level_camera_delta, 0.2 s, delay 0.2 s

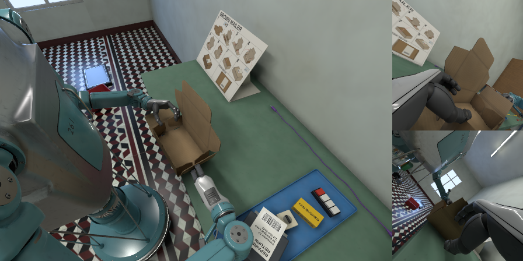R 2 596 244, -14 77 62, -42 -61 67, 50, tips 15 14 124, 21 79 125, 4 79 125. L -131 592 510, 36 14 -92, -93 15 -34, 50, tips 16 -14 125, 21 -79 125, 4 -79 126. Base. Camera 1467, -2 79 61, 100 2 0

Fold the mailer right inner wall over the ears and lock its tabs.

R487481550507486523501t500500500i500500500m499500500 L500512501500500502501t486501498i500500500m497501500 B500500500
